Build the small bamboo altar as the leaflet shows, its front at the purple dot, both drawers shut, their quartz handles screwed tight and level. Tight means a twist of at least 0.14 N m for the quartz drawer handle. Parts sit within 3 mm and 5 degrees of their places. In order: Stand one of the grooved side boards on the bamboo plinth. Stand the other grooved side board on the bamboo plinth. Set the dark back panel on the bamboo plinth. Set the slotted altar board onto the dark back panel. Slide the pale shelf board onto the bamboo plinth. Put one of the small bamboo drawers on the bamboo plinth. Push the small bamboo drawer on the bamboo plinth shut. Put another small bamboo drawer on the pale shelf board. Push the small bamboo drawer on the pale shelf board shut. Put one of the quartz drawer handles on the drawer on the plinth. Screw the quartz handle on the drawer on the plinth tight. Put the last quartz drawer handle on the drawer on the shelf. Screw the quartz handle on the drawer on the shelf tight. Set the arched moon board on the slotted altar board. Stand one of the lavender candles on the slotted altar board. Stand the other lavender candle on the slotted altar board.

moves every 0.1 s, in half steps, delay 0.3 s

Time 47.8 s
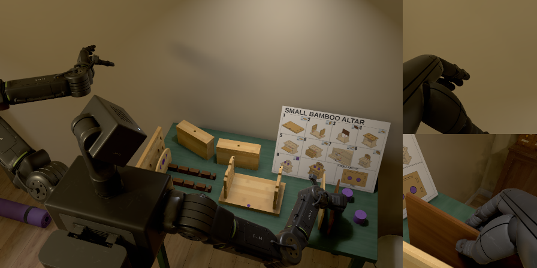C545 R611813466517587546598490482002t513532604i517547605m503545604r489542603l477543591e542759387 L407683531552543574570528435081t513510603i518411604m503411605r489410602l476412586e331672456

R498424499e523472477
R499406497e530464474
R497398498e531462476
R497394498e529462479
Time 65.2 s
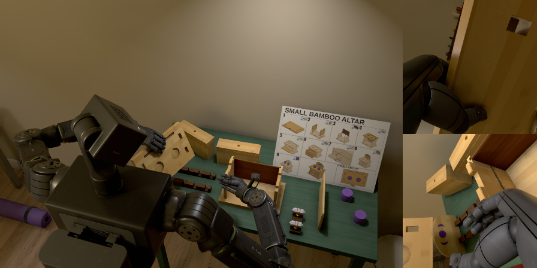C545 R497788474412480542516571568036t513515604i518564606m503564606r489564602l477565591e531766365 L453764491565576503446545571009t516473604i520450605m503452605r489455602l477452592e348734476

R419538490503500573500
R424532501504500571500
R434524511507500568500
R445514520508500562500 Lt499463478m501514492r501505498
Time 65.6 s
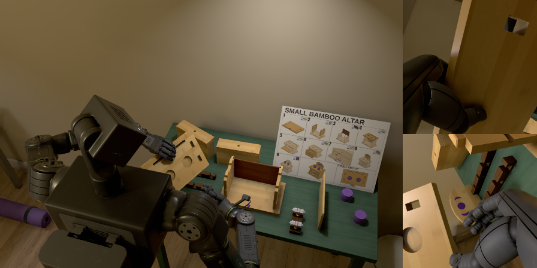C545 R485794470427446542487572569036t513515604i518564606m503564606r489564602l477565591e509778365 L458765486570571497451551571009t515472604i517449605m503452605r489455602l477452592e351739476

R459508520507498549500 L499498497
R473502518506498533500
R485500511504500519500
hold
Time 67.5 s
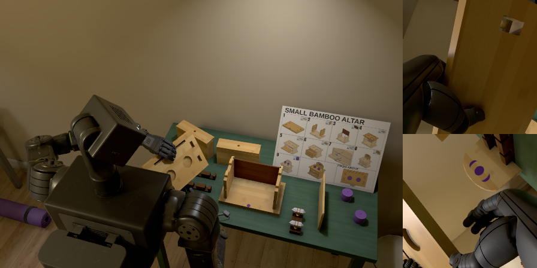C545 R472797475465414537452551571036t513515604i518564606m503564606r489564602l477565591e490783378 L458765486570571497451552570009t513472604i515449605m502452605r489454602l477452592e351739476

R501488498493488503500
R500488500494490501500
R500486500494490501500
R494476505496492502500 Lm502516491r502508496
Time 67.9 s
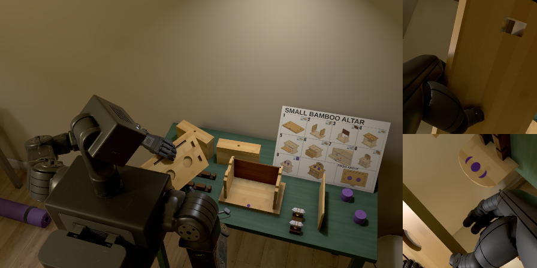C545 R472796475463415539447553566036t513515604i518564606m503564606r489564602l477565591e493783377 L458765486570571497451552570010t511472603i515449604m502451605r489453603l477452592e351739476

R486466510
R481454516500496500500
R476448520500498500500 Li501520490m499514492r501510495l501503499
R480454518
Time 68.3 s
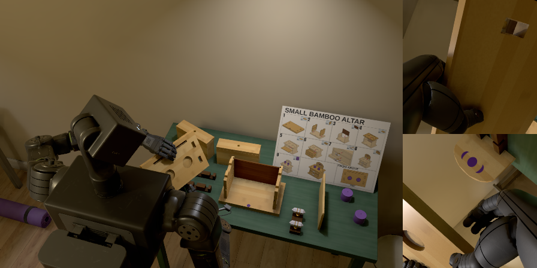C545 R471793476462416539443555562036t513515604i518564606m503564606r489564602l477565591e496782376 L458765486570571497451552570010t511473604i515450604m504451605r489453603l477452592e351739476

R485466511t500503500i499496500m500497500r500497500l500496500 Li500518491
R491480506t500505500i499494500m500494500r500495500l500494500 Lt502461478i499517491m504515491r502509496l500502499
R496490502i500494500r500495500l500494500
R499494502t500504500i500494500m500494500r500495500l500495500
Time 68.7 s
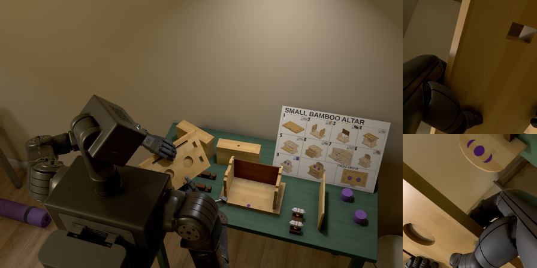C545 R467785480462416539443555561036t513515604i518564606m503564606r489564602l477565592e496782376 L458765486570571497451552570010t509474604i519452604m500453605r488453602l477453592e351739476

R500496500t500504500i500494500m500494500r500495500l500495500 Lt504461478i503518491m501513493l500501500
R499496497i500494500m500494500r500495500l500495500
Rt500504500i500494499m500494499r500495500l500495500
Rt500504500i500493499m500494499r500495500l500495500 Li500517492m504514492l499500500
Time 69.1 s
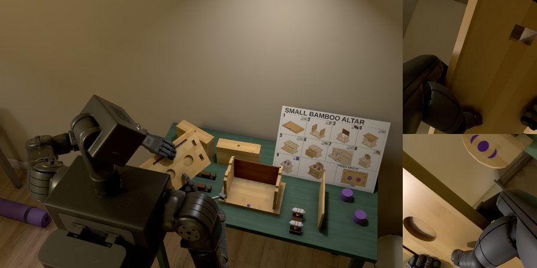C545 R467783481462416539442555561022t513521604i518555606m503555606r489557602l477557592e496782377 L458765486570571497451552570010t508474604i514452603m502452605r489453602l476453592e351739476

Rt500504500i500497500m500499500r500495500l500495500
Rt499500500i500499500m500499500r500494500l500495500
Rt501509498i500497499m500498499r500498499l500499500 Lt504460477i497516492m500512494r501507497l502500500
Rt502517494i500493497m501495498r501497499l501499500
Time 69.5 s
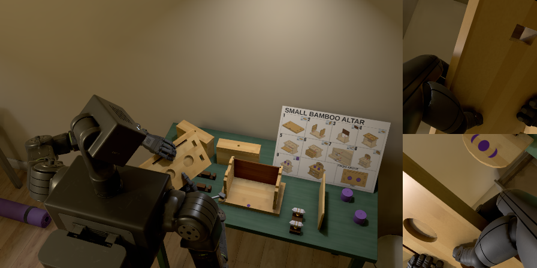C545 R466783480462416539443555561014t513524605i518550606m503551606r489551603l477552592e496782377 L458765486571571496451552570010t510475604i520452604m504453604r489454602l475453592e351739476

Rt502522492i499490496m501494497r501495498l501498499
Rt501519493r501496499
Rt501519493i499487495m500493497 Lt504461478i500518491m501513493l500502499
hold
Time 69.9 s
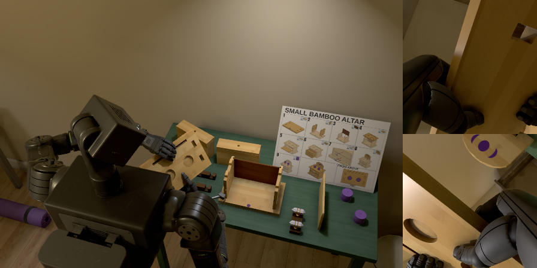C545 R466783480462416539443555561011t513526604i518550605m503550605r489550602l477550592e495782377 L458765486571571496451552570010t510474604i517451604m503452605r489454602l477453592e351739476

Rr500496499
Rm500494498 Lm504514492r501507497
L502498497t501468486i498514494m504511494r501505498
Rl499500500 Lt500489497i499505499m501503499r500502499
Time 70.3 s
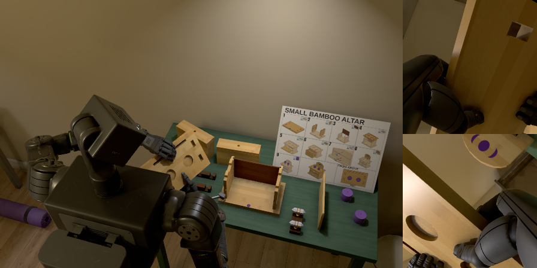C545 R467783480462416539443555561011t513526604i517549605m503549605r490549602l477549591e496782377 L458765486571571497451552570010t511474604i519451604m500453604r489454602l477455591e351739476

L502500497503502499500t499500500i500499500m498500500r500499500l500499500
L499500497t499501500i500499500m498499500r500498500l500498500
L499498497503502499500t499501499i500498499m499498499r500497500l500497500
Lt499501499i500498500m499497500r500497500l500497500
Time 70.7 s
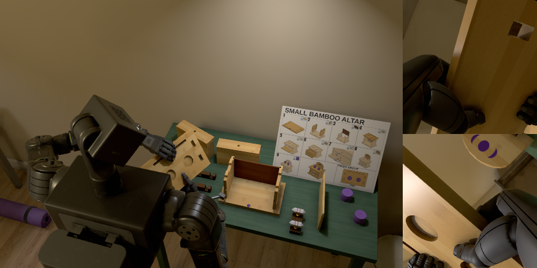C545 R467783480462416539443555561011t514526604i517549605m503549605r489549602l476549591e495782376 L458765486571571497451552571012t512476604i519450605m501452605r489454602l477455591e351739476

Rt499519493l501500500 L497496498t500504499i500494500m499493500r500493500l500493500
L491488499500500500500t500509500i500488501m499487501r500489500l499488501
L484478501t501513500i499485501m501487500r499484500l499482501
L472462505497498501500t501509500i499490500m502489500r500488500l499487501
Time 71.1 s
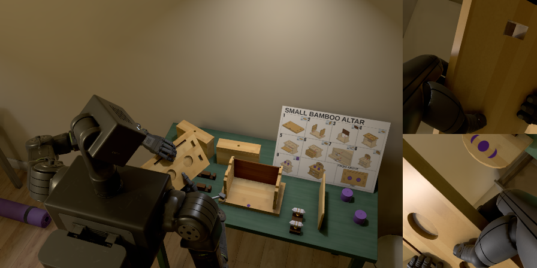C545 R467783480462416539443555561010t514526604i517549605m503549605r489548602l476549591e496782376 L458765486571571497452551571017t512479604i519448604m500450605r489451602l477451591e351739476

L459446510t501503500i499496500m502494500l500491500
L450436512t500499500m502497500r501496500
L450434512
L460446509
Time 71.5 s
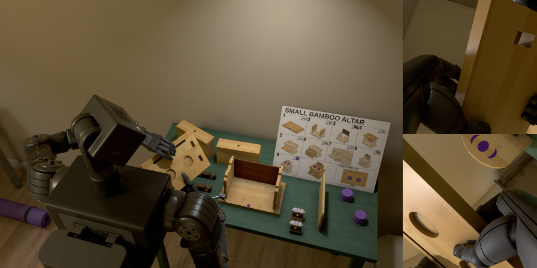C545 R467783480461416539443555561011t514526604i517549605m503549605r489548602l477549591e496782376 L455761487571571497452552571043t512490604i518433605m501435605r489436602l476434592e347735475

L473464503
L487480501
hold
Rt498519493
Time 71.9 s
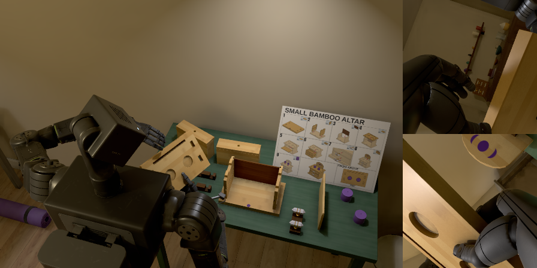C545 R466783480461417539443555561011t514526604i517549605m503549605r489548602l477549591e496782376 L446750490571571497451552570043t512489604i518433605m503433605r490433602l476431592e341730473

hold
hold
R508494498494502498500 L494502508498492499500
R520488499488506496500 L487506523496484499500
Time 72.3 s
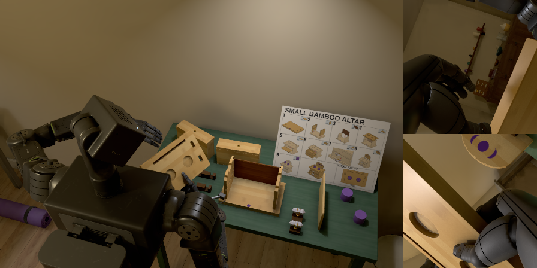C545 R467783480461417539443555561011t513526604i517549605m503549605r489548602l477549591e496782376 L445749490571571496451552570043t512489604i518433605m503433605r490433602l476431592e341730473

R538480502476512493500e550488466 L475514543489472498500
R557474503465518488500 L463522560484460499500
R583470504456522479500 L453538575482446497500
R605466507453524473500 L445554579480438498500
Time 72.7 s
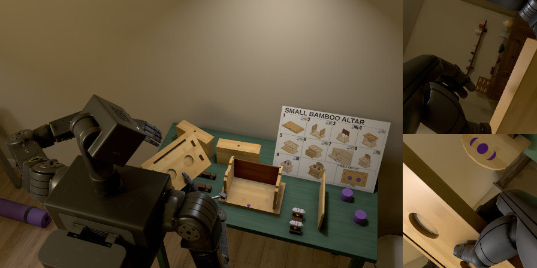C545 R470782481461421547446561558011t513526604i517549605m503549605r489548602l477549591e499782374 L443750494571570500446554564043t512489604i518433605m503433605r490433602l476431592e339730472

R625474509458528469500t497519493 L439568577479432495500
R634488510464532468500 L437576570478430492500
R635502508470542470500 L433578558480430491500
R629510504475552473500e621370540 L429574546480430491500
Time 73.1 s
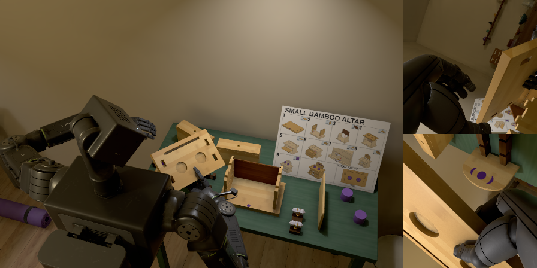C545 R486778483458444572465583544011t513526604i517549605m503549605r489548602l477549591e527770369 L434758508570570516430562535043t512489604i518433605m503433605r490433602l476431592e332731465

R620516498479562478500e575404532 L430560534480430491500
R607522494478566482500 L430546524481430489500
R591520492476566489500 L433526519480430486500
R579520491474566492500 L435512516480432486500
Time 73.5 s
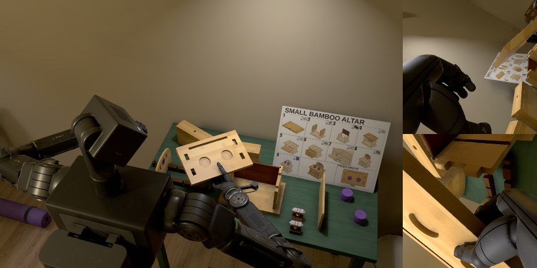C545 R507780486471462588488592536011t512525604i517549605m503549605r489548602l477549591e550748375 L424770518564569533427568500043t512489604i518433605m503433605r490433602l476431592e326736454

R565518494476560496500 L439496514480436486500
R552518495478554497500 L446486511484444489500
R536524498484540499500 L458484508488458489500
R520532499490526500500 L472486505493470493500
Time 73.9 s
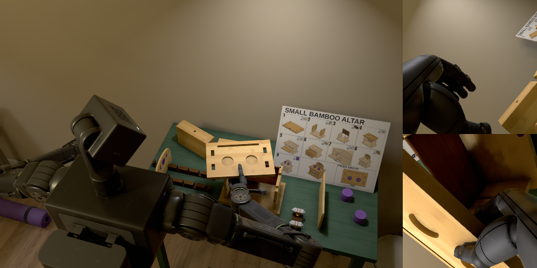C545 R525784484506476597508597523011t512525604i517549605m503549605r489548602l477549591e553744379 L412774522553570549440571463043t512489604i518433605m503433605r490433602l476431592e324745440

R507534500 L484490501
R500530500
R498518499 L498496499500498500500
R498508499 L499498497
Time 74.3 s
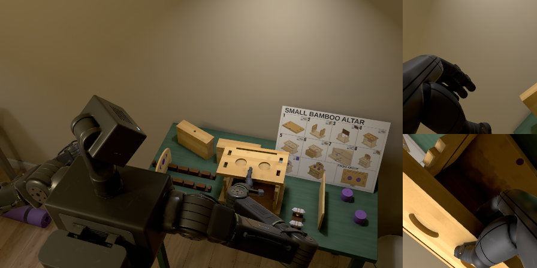C545 R532789484528485595512599511011t512525604i517549605m503549605r489548602l477549591e550749382 L405772524544571555456571445043t512489604i518433605m503433605r490433602l476431592e325751433

L499498497
hold
hold
hold
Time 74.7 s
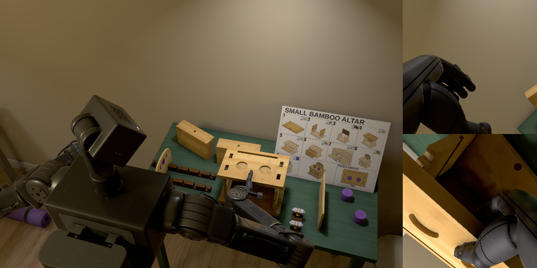C545 R532793484529486595512599511011t512525604i517549605m503549605r489548602l477549591e549750382 L405771525543571556457570444043t512489604i518433605m503433605r490433602l476431592e325751432

hold
R498496499
hold
R498496499
R498496499
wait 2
R498498499503500499500
R498502499506500502500
R499506497508500506500
R499508497508500506500
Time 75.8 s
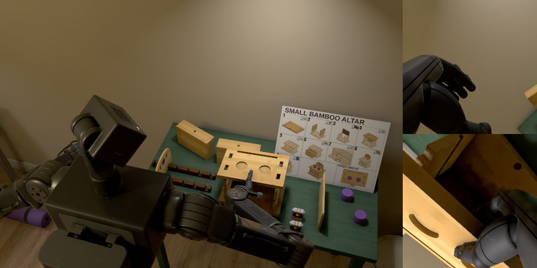C545 R532793485529486595512599511011t512525604i517549605m503549605r489548602l477549591e549750382 L405771525543571556457570444043t512489604i518433605m503433605r490433602l476431592e325751433

R499510497507500505500t499520493i500489496
R499512497
R498512499
R498510499
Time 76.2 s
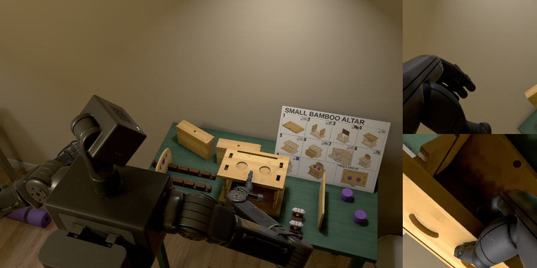C545 R532795484530483594509598515011t512525604i517549605m503549605r489548602l477549591e548752381 L405771525543571556457570444043t512489604i518433605m503433605r490433602l476431592e325751433

R499510497
R499510497
R499512497
R498512499
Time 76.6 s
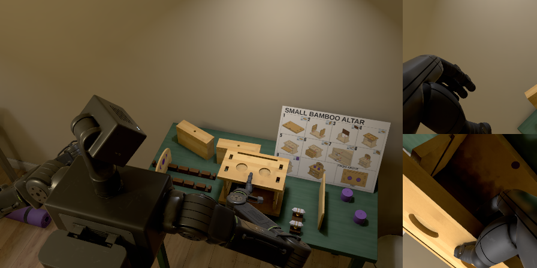C545 R532797485530483594509598516011t512525605i518549605m503549605r489548602l477549591e547753381 L405771525543571556457570444043t512489604i518433605m503433605r490433602l476431592e325751433

R499512497
R498510499
R499510497e498502506
R501510498
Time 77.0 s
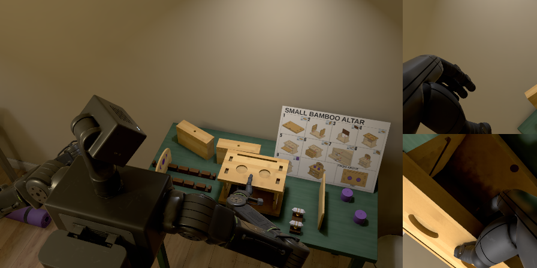C545 R532799485530483594509598516011t512525605i518549605m503549605r489548602l477549591e546754381 L405771525543571556457570444043t512489604i518433605m503433605r490433602l476431592e325751433

R501506498
hold
Rt500521492r500498500
hold
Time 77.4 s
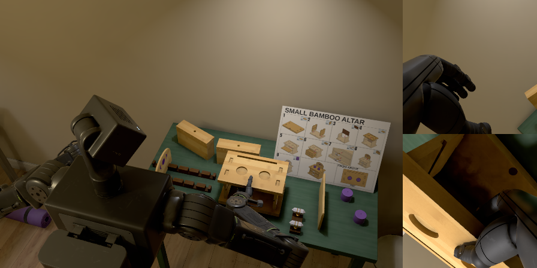C545 R532801485530482594509598516011t512525605i518549605m503549605r489548602l477549591e546754382 L405771525543571556457571444043t512489604i518433605m503433605r490433602l476431592e325751432

hold
R501498498
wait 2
Ri500490496r500497499
R498500499t500514496i500493498m500497499r500498499
R498500499501500498500t500503500i500498500m500499500r500499500
R498500499499500497500t500499500i499501500m500501500r500501500l500501500
R499500497t500499500i499502500m500502500r500502500l500502500
R499500497499500497500t500499500i500502500m500503500r500503500l500503500
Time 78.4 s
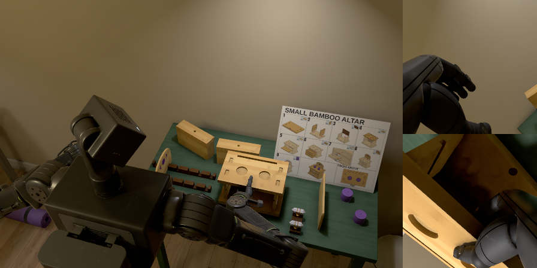C545 R532802485529482594509598516013t513523605i518549605m503549605r489548603l477549591e546755382 L405771525543571556457571444043t512489604i518433605m503433605r490433602l476431592e325751433

Rt500499499i500503500m500503500r500504500l500503500
R498500496t500495499i500507500m500508500r500509500l500508500
R499500494t500489499i500513500m500513500r501510499l499511501
R498500492t500491499r501509499l500511501
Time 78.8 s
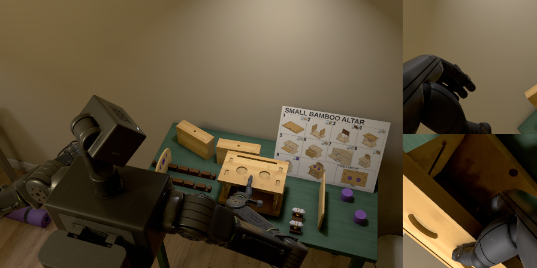C545 R532802484529482594510598515018t513521605i518552605m503552605r489551603l477552591e546755382 L405771525543571556457571444043t512489604i518433605m503433605r490433602l476431592e325751433

R495500482502500501500t500496500r501508500l500509500
R490502469502500504500t500501500i500503500
R481506443
R477506428
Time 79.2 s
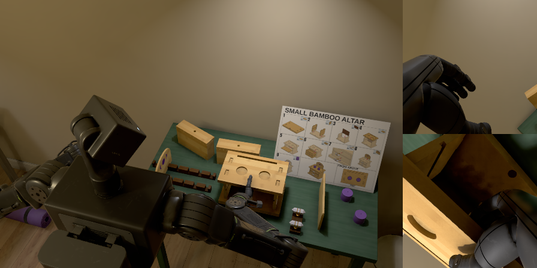C545 R532802483529482594510598515039t512512604i518563605m503564605r490562602l477564592e546755381 L405771525543571556457571444043t512489604i518433605m503433605r490433602l476431592e325751433

R479506432
R485504451
hold
R497500491
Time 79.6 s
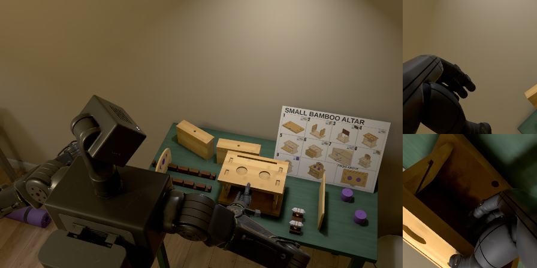C545 R528803471529482594509598516038t513514604i518564605m503564605r490565602l477567592e546753374 L405771524543571556457571444043t512489604i518433605m503433605r490433602l476431592e325751433

hold
hold
hold
R498498489
